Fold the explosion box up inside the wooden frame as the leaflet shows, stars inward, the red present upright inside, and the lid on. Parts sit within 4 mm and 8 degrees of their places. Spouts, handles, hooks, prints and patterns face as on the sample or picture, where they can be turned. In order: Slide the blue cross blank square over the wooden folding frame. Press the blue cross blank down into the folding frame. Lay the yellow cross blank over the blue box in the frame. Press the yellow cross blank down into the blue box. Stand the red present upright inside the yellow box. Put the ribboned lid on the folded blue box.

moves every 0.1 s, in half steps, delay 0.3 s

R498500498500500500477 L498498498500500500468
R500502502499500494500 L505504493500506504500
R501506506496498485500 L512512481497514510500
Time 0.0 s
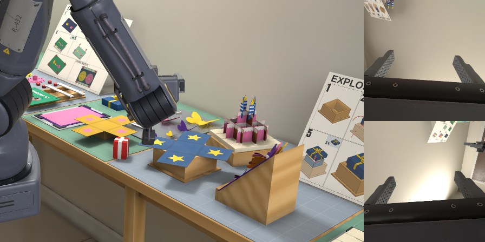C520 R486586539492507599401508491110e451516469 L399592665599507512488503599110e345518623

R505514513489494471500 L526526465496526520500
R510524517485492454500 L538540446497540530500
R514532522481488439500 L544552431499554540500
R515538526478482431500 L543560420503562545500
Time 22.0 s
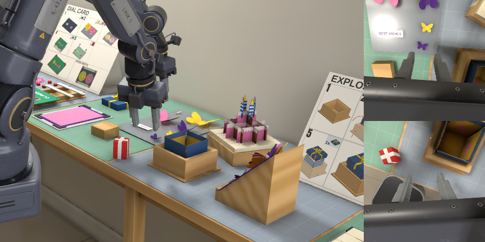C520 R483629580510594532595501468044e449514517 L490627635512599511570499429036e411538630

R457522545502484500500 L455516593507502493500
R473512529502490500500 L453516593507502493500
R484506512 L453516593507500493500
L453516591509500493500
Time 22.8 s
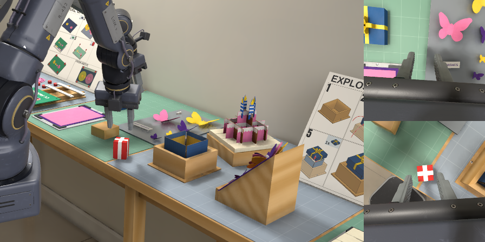C520 R467636598505593535599500487044e448519532 L468635679523595522569500428036e390539645

L454520587507500493500
L459516578507500493500
L469512559
L478508538504500496500
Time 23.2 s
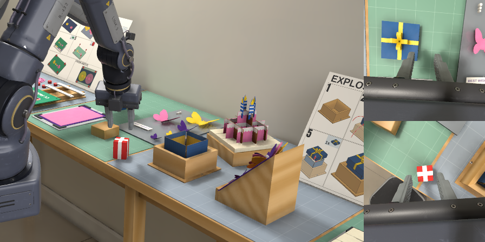C520 R467636598505593536599500487044e448519532 L458640700528592526569500428036e382545651

L488502517
hold
hold
hold
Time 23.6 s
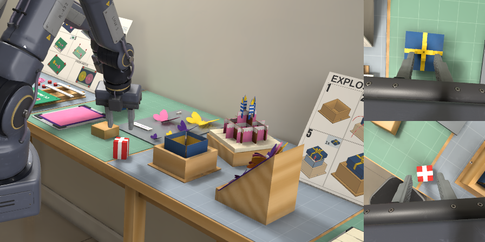C520 R467636598505593536599500487044e448519532 L453643709531591529569500428036e379549654

L500498498
hold
R500500496
R501500494
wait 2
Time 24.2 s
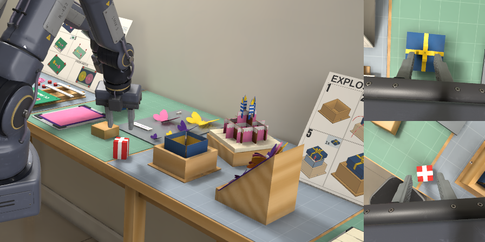C520 R467636598505593536599500487044e448519532 L453642710531591529569500428036e379549654

hold
R500518502
R499538506
R501548508500498500500
R501548508
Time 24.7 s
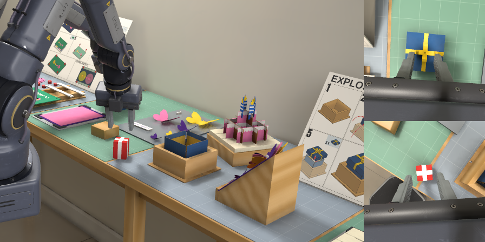C520 R467637598505593536599500487044e449520533 L453642710531591529569500428036e379549654

R500542504
R498528502
R500512500
hold
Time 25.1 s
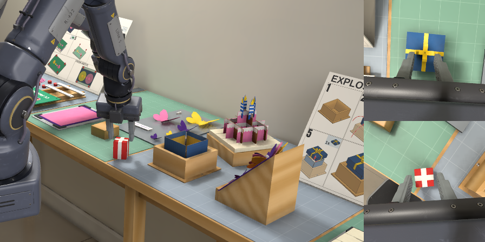C520 R467646599504593535599500488044e452525538 L453643710531591529569500428036e379549654

hold
hold
R498500498500500500497
R498502498
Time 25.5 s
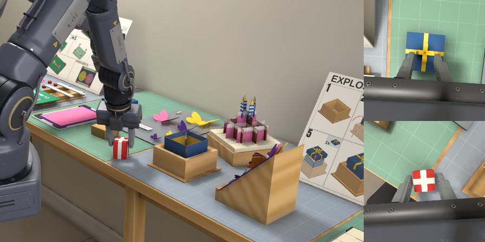C520 R467650600504593536599500488044e454528541 L453642710531591529569500428036e379549654

hold
R500498498500500500497
R500498498
R500498498500500500497
hold
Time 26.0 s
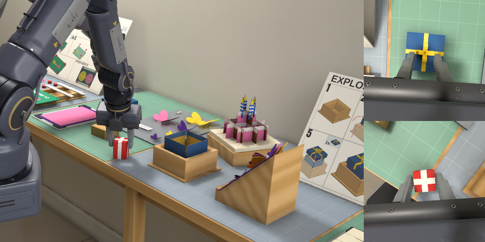C520 R467651600504593535599500488040e454528541 L453642710531591529569500428036e379549654

R500498498500500500497
hold
hold
R498500498
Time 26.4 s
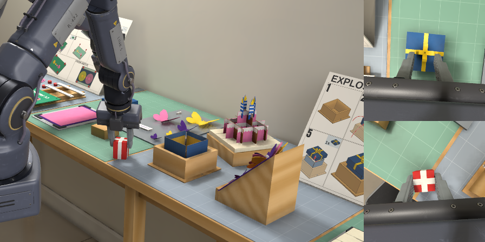C520 R467651600504594535599500488035e454528541 L453642710531591529569500428036e379549654

R498496498
R498478498
R502456496502502500500
R517430494500510500500
R533416490498518500500
R552416486498526500500
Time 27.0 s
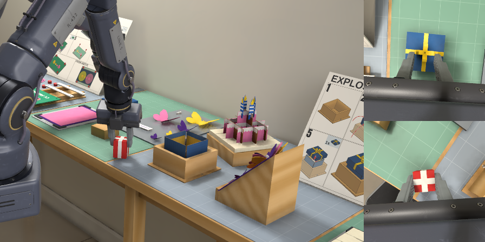C520 R467649600504594535599500488035e453527540 L453643710531591529569500428036e379549654

R567430481498532500500
R577442481500534500500
R579452477500536500500
R586462472500538500500
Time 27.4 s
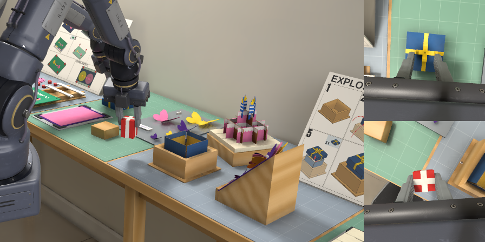C520 R474633598509594534597500475035e447519532 L453642710531591529569500428036e379549654

R586476472500534500500
R586494472500534498500e512514517
R582510473502532498500e515520526
R559516479502524498500e518518522
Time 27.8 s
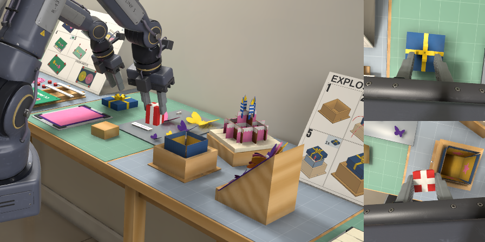C520 R494621593518594529585500447035e446517528 L453642710531591529569500428036e379549654

R538512484500516498500
R517506492500508498500
hold
hold
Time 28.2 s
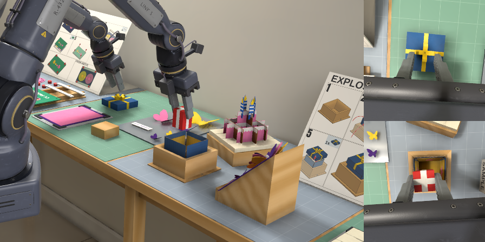C520 R510623589524594525572500431035e449520533 L453642710531591529569500428036e379549654

hold
R500516498 L500502498500500500540
R500538498 L502508498500500500540
R498556498 L504516500500500500540
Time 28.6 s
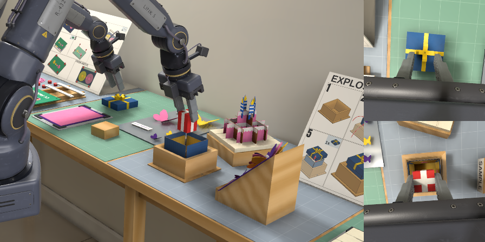C520 R511624588525593525571500429035e449520533 L453642710531591529569500428036e379549654

R498564498 L504522500500500500540e505522511
R498568496 L504524500500500500540
R498564496 L506524503500500500537
R500548496 L508522503
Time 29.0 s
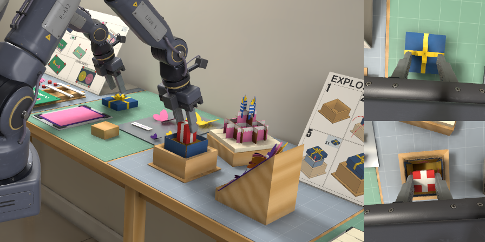C520 R511635588525593525571500429035e454525537 L454646710531591529569500428061e380552656

R498532498 L506522503
R498522498 L504518502
R498516498 L502514500
R500508498 L500512498
